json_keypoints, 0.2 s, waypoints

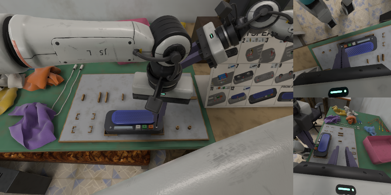R 454 -221 186, 31 71 -63, 93 -38 3, 26. L 321 -131 120, 0 0 -100, 47 88 0, 2. Base. Head -21 54. Camera 138 -26 512, 55 -21 -81, -35 -94 0
{"right": {"points": [416.6, -306.6, 261.1, 432.9, -212.6, 184.8, 475.5, -230.0, 186.4]}, "left": {"points": [321.0, -131.3, 239.9, 326.7, -121.6, 119.9, 316.3, -141.2, 119.9]}, "base": [0.0, 0.0, 0.000], "head": [-0.360, 0.944]}

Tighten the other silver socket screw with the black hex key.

{"right": {"points": [417.3, -306.7, 262.1, 432.8, -212.9, 185.3, 475.5, -230.1, 186.7]}, "left": {"points": [321.2, -131.8, 239.3, 323.6, -122.0, 119.3, 320.0, -141.6, 119.3]}, "base": [0.0, 0.0, -0.001], "head": [-0.373, 0.938]}
